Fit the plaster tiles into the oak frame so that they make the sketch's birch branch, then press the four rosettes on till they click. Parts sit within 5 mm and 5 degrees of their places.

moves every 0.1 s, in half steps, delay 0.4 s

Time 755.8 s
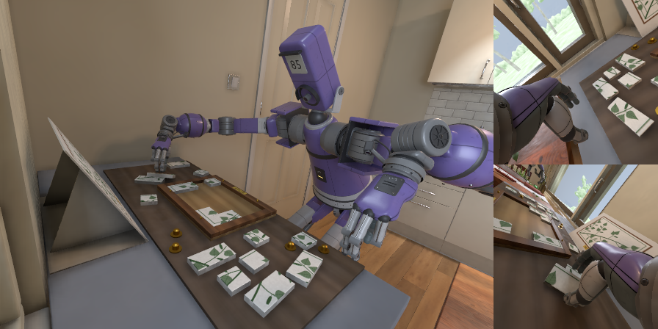C517 R422582471501595469506469405052t515513625i523581625m506580625r490540566e479543546 L557559338500600500576500565056t515489624i524418626m506417625r490460566e648528370

R498506499
hold
Rt499500500 L500500500
Rt499503500i500497500m500497500
Rt499508500i500492500m500492500
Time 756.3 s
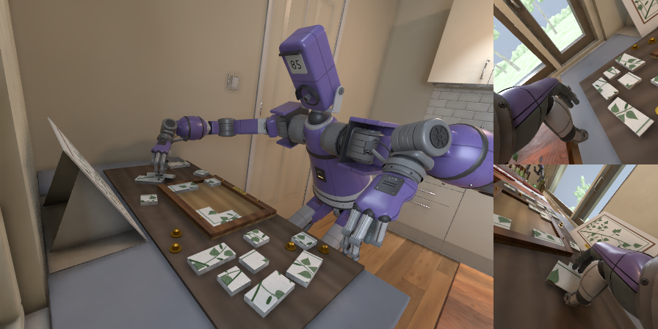C517 R422586470502595468505468405052t515513625i523581625m506580625r490540566e479545546 L557559338500600500576500565056t515489624i524418626m506417625r490460566e648528370

R501504498t499512500i500488500m500488500
Rt499501500i500495500m500495500
R500504500t500506499i500500499m500500499r500500499
Rt501511498i500499499m500499498r500500497
Rt501514498i499497499m500497498
R500496500t501512499m500495499r500500497
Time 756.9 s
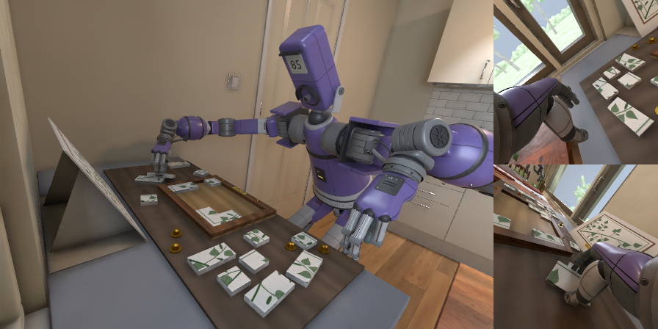C517 R422586470502595468505468405045t515515625i524575626m506575626r490540566e479545545 L558559338500600500576500565056t515489624i524418626m506417625r490460566e648528370

R501488498t501512498i499493499m500493499r500500497
R500476500
R500470500r500500497
R500472500t500512498
R500480500r500501497
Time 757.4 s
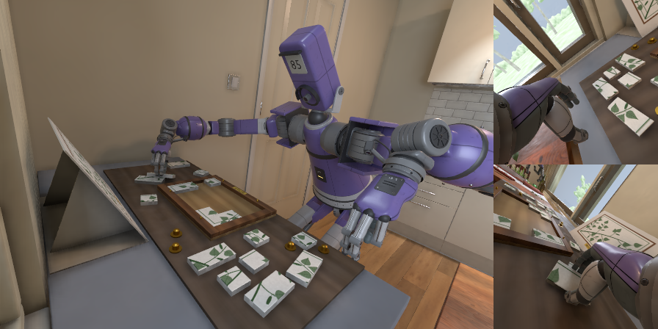C517 R422585470502595468506468405045t516517625i523577625m506577625r490540562e479545545 L558559338500600500576500566056t515489624i524418626m506417625r490460566e648528370

R500490500
hold
Rr500501498
hold
hold
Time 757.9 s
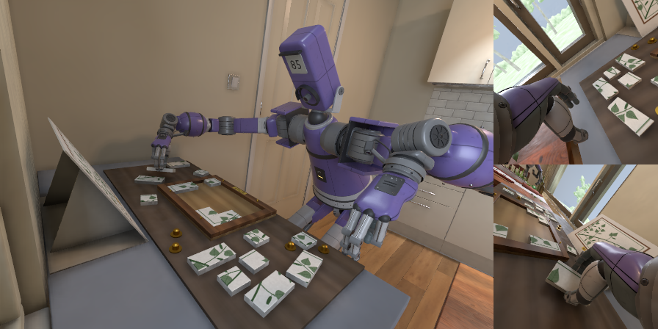C517 R422580470502595468506468405045t516516624i523576625m506576625r490541558e478543546 L558559338500600500576500566056t515489624i524418626m506417625r490460566e648528370

R511486486503508499500
R524472470507518497500
R544468450508530495500
R559476433510538495500e510470525
R566486426509542496500e502468511 Le500506500
R566492423508544495500
R568498423508544495500
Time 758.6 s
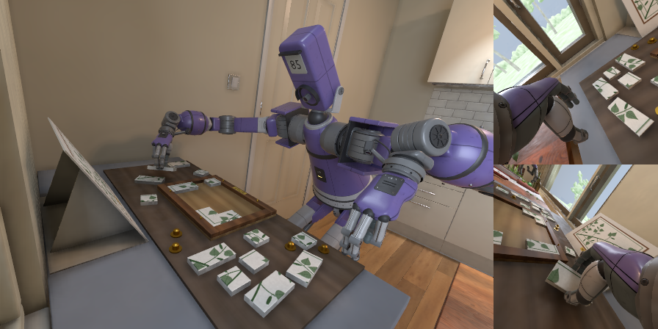C517 R424577467501595470499470405045t516516624i523576625m506576625r490542556e479542548 L557559338500600500576500565056t515489624i524418626m506417625r490460566e648528370

R572500418508546498500e476506452
R570500416507548500500e470514428
R563504424504548500500e470516412
R555508433504542500500e475514408
R543516447503532502500e482516420
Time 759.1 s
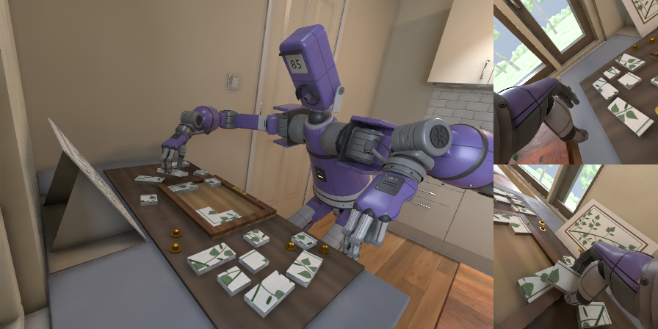C517 R441574448495598480463480409045t516516624i523576625m506576625r490542556e479535549 L558559338500600500576500566056t515489624i524418626m506417625r490460566e647529370

R532522461502524501500e489514439
R520518477502514501500
R509512489502506501500
R502514497
R500518500
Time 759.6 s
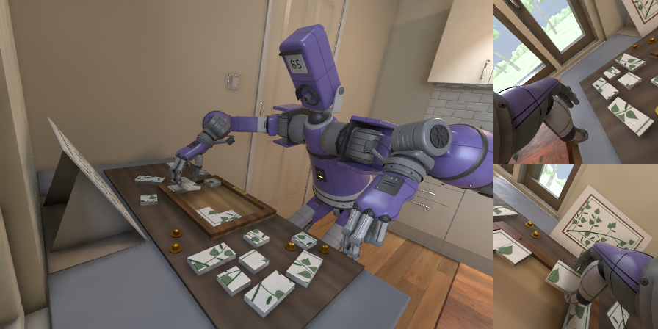C517 R457576429488599488431484429045t516516624i523576625m506576625r490542556e472539528 L558559338500600500576500566056t515489624i524418626m506417625r490460566e647529370

R500520500
R500520500
R500518500
R500514500
R500508500
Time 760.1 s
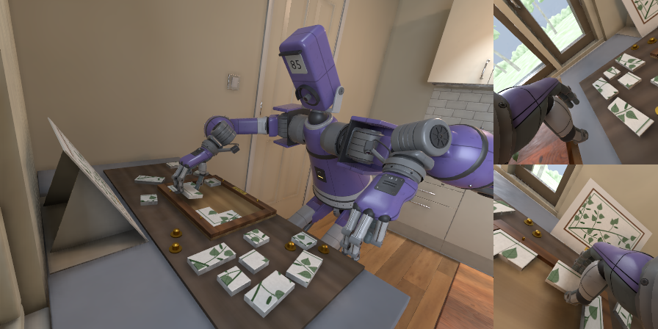C517 R459580426487599490427484434045t516516624i523576625m506576625r490542556e471542522 L558559338500600500576500565056t515489624i524418626m506417625r490460566e647529370

R500504500500502500500
R500500500t502513498i500495499r500501500
hold
hold
R497500501499498497500
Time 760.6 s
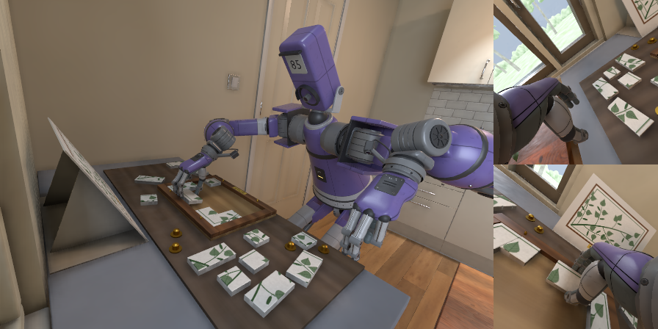C517 R459584426487599490427484434045t516516624i523576625m506576625r490542556e472544522 L558559338500600500576500565056t515489624i524418626m506417625r490460566e647529370

R493500500
R492502502501500498500
Rt500509499i500496500m499495499
Rt500503500i500499500m500498500
Rt500499500i500501500m500501500
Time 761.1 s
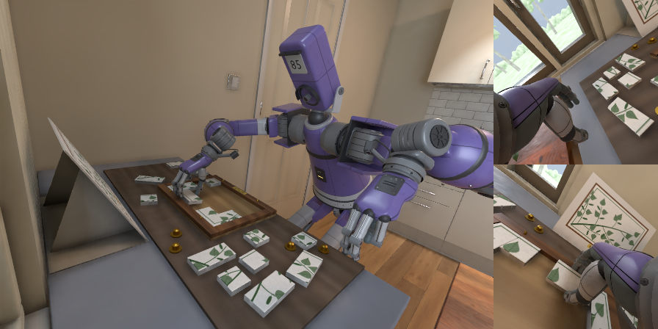C517 R459585426488599490426484434045t517516624i524576625m506576625r490543556e472544522 L558559338500600500576500566056t515489624i524418626m506417625r490460566e647529370

Rt500499500i500501500m500502500
Rt500499500i500502500m500503500
Rt500498500i500503500m500503500
Ri500502500m500503501
Rm500503501
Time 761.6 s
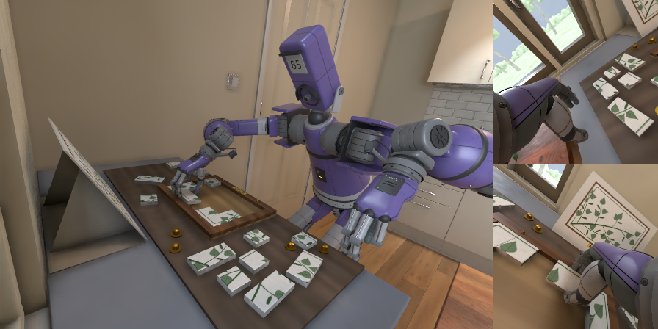C517 R458585426488599490426485434047t517515625i524577625m506576625r490543556e472544522 L558559338500600500576500566056t515489624i524418626m506417625r490460566e647529370

hold
R497502498m500503501
R493500496m500503500
R496498495
R501492498
R502476501m500499500
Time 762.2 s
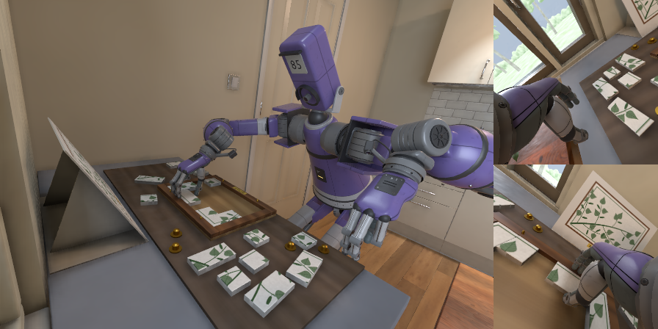C517 R458585426488599490426485434052t517513625i524580625m506579625r490543556e472544522 L558559338500600500576500565056t515489624i524418626m506417625r490460566e647529370

R503464499t500499500i500502500m500501500r500500501
R514462490t499499500m500501500r500498505
R529468476501500498500i500502500m500501500r500499505e494480468
R550470458502500497500r500499505e495480445
R572476444503500495500t499500500r500499505e498486421
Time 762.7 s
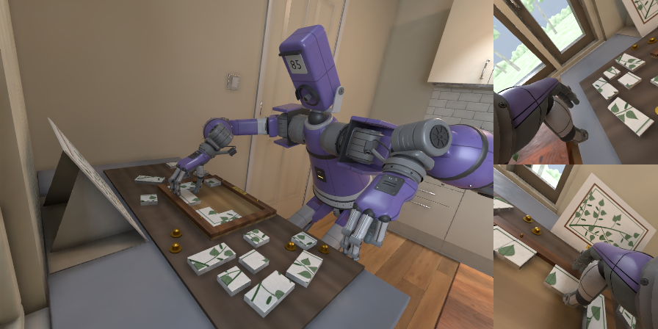C517 R458581426488599490426485434054t517512625i524580625m506581625r490543556e472543522 L558559338500600500576500565056t515489624i524418626m506417625r490460566e647529370

R590486429506500494500e505492396
R601494420506502494500r500499503e514494381
R610498413506502494500e527494372
R610500413506500494500e539496375
R605502417504500493500e547496385
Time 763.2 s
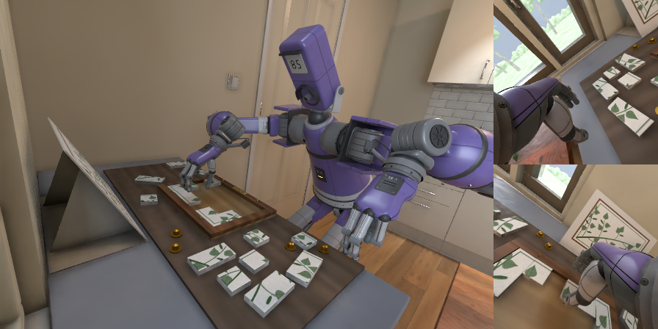C517 R470574416491599492426488434056t516511625i524582625m506582625r490541564e471539511 L558559338500600500576500566056t515489624i524418626m506417625r490460566e647529370

R599504423504500493500e552498396
R584514435503500495500e552504415
R570526445502500497500e547506433
R552538460502500497500e536498454
R534542472e523496472
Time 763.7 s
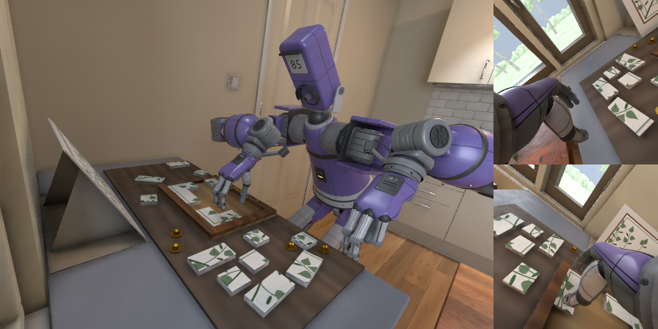C517 R499573393497600498425496434056t515511625i524582625m506582625r490540566e479537478 L558559338500600500576500566056t515489624i524418626m506417625r490460566e647529370

R520532484
R510522492
R505510496
hold
R500500500
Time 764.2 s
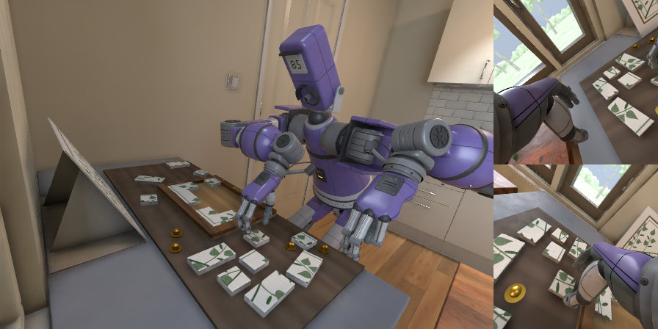C517 R514582382500600500425500434056t515511625i524582625m506582625r490540566e490537462 L558559338500600500576500566056t515489624i524418626m506417625r490460566e647529370

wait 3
R500508500
R498516499
R498520499
R500518500
R500512500
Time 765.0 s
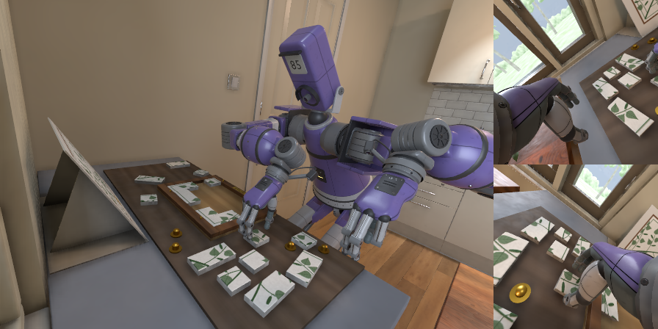C517 R515584381500600500425500434056t515511625i524582625m506582625r490540566e491538460 L558559338500600500576500566056t515489624i524418626m506417625r490460566e647530370

R500506500
hold
Rt500503500i500497500m500497500
Rt500508500i500491500m500492500
Rt500512500i500488500m500488500
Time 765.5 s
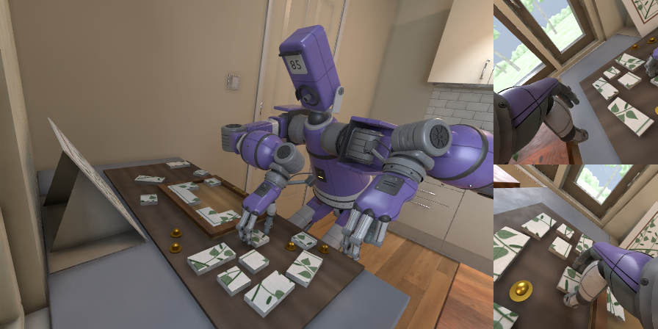C517 R515588381500600500425500434056t515511625i524582625m506582625r490540566e491541461 L558559338500600500576500566056t515489624i524418626m506417625r490460566e647530370

Rt500511500i500488500m500488500
Rt500503499i499500500m500500499
R499502502t501509498i499500499m500500498r500500498
Rt501514498i499498499m499498498r500500497
R500500500t501512498i499495499r500500497
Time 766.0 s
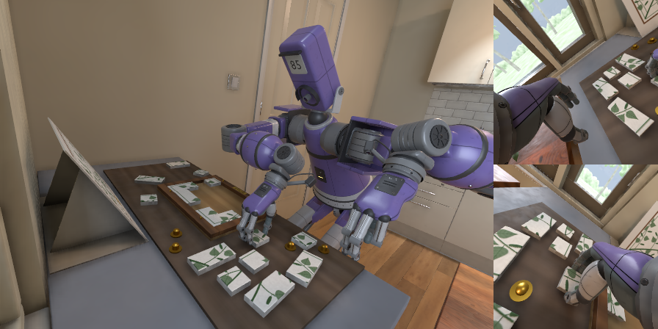C517 R515588381500600500425500434046t515515625i524576625m506576626r490540566e491541461 L558559338500600500576500566056t515489624i524418626m506417625r490460566e647530370

Rt501512498i499493499m500493499r500500497
R500494500r500500497
R500486500r500500497
R500476500
R500470500r500501497
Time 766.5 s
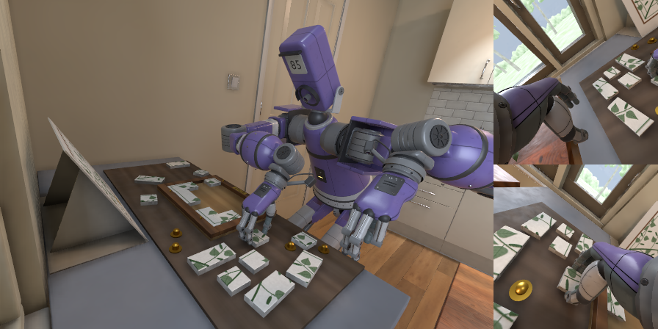C517 R515588381500600500425500434045t515517624i524577625m506577625r490540563e491541461 L558559338500600500576500565056t515489624i524418626m506417625r490460566e647530370

R500474500
R500482500
R500490500r500501498
hold
hold
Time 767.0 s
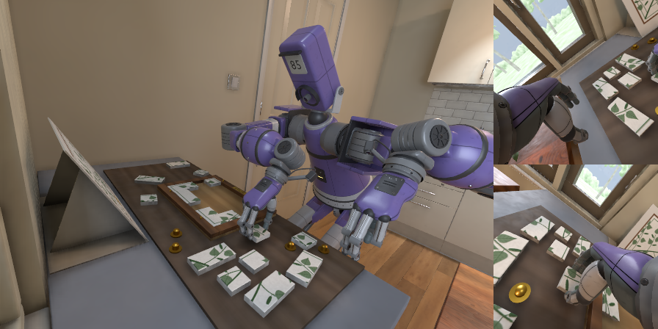C517 R515584381500600500425500434045t515517624i523576625m506576625r490541559e491539461 L558559338500600500576500565056t515489624i524418626m506417625r490460566e647530370

hold
hold
R498492506499492497500e487486513
R496482514499480497500e477478525
R490474522497466498500e462478545
R490472531494454498500e453486563
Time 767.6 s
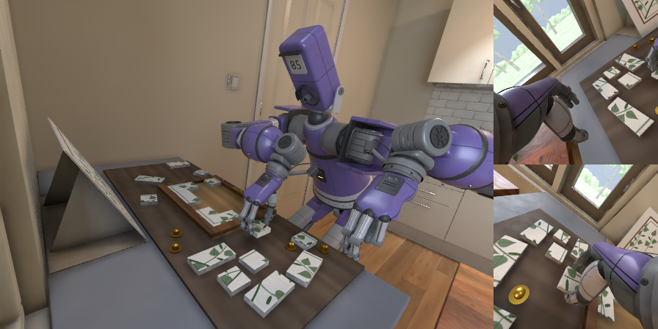C517 R515581381500600500425500434045t515517624i523576625m506576625r490542556e491538460 L558559338500600500576500565056t515489624i524418626m506417625r490460566e647530370

R486478541493442496500t500512498r500501500e447498580
R485482545492432497500e448506593
R483490549492428497500e456512595
R483494549489428498500
R483500549489428498500
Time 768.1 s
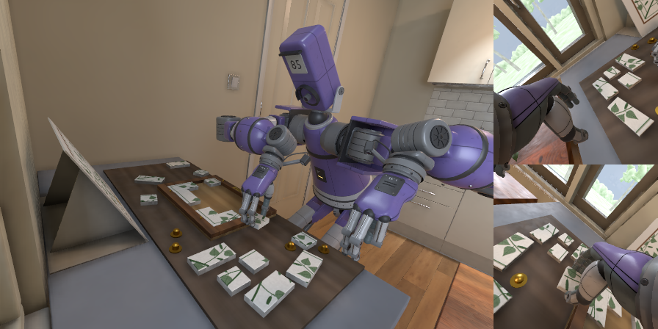C517 R514577386502600498442499418045t516517624i524576625m507576625r490542556e484534469 L558559338500600500576500565056t515489624i524418626m506417625r490460566e647529370

R484502547491430499500
R484506544490434501500
R483512541488436500500
R486516536490444501500
R490516531493454500500
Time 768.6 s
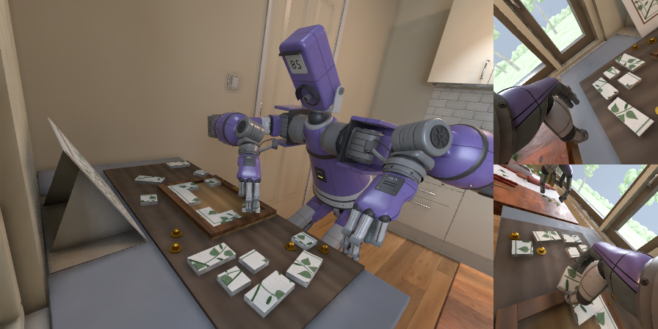C517 R510574398506599492504492400045t515517624i524576625m507576625r490543556e473537493 L558559338500600500576500565056t515489624i524418626m506417625r490460566e647529370

R492516523494464501500
R495512516497476501500
R496510510497486501500
R498506503
R499510502500498500500
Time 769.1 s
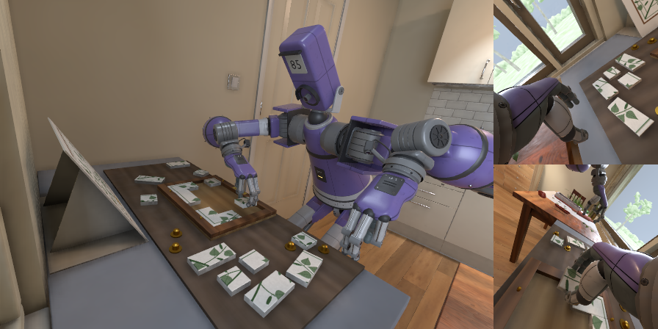C517 R506577409510599487555483418045t515517624i524576625m507576625r490543556e472544505 L558559338500600500576500565056t515489624i524418626m506417625r490460566e647529370

R500516500
R500522500e500502500
R500522500
R500518500
R500512500
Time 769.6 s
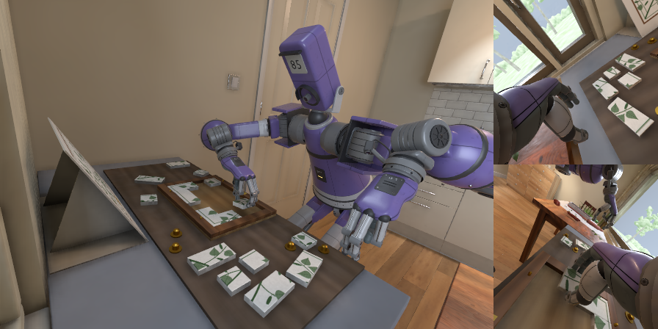C517 R505579411511598486565482426045t515517624i524576625m507576625r490543556e472547506 L558559338500600500576500566056t515489624i524418626m506417625r490460566e647529370

R500506500
hold
hold
hold
R500500500
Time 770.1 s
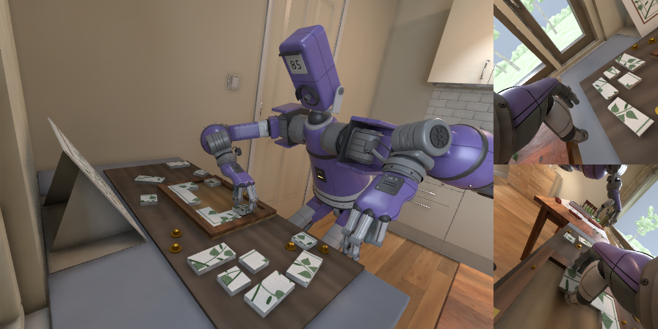C517 R505584411511598486565482426045t515517624i524576625m507576625r490543556e473549506 L558559338500600500576500566056t515489624i524418626m506417625r490460566e647529370

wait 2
R500502496502500501500
R501502491
R500502493
R500504496t500509499i500496500m499496499
Rt500503500i500499500m500499500
Rt500499500i500501500m500501500
Rt500499500i500502500m500502500
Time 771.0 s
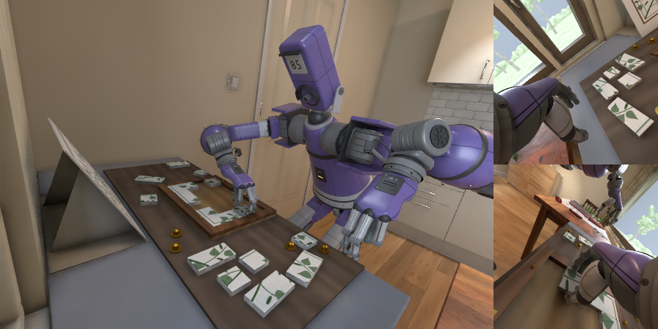C517 R505585410511598487565483426045t515516624i523576625m507576625r490543556e473549505 L558559338500600500576500565056t515489624i524418626m506417625r490460566e647529370

Rt500499500i500502500m500503500
Rt500498500i500503500
Ri500503500m500503501
Rt500499500i500503500
Rm500503501
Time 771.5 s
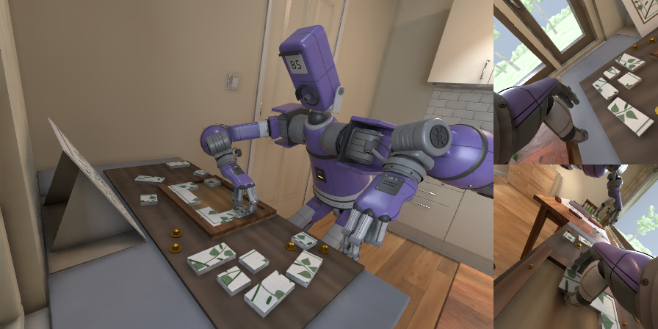C517 R505585409511598486565482426048t515514624i524577625m506576625r490543556e473549505 L558559338500600500576500565056t515489624i524418626m506417625r490460566e647529370

R502502497
R504502493m501503501
R503498495m501503501
R500490500i500499500
R499476502m500502500
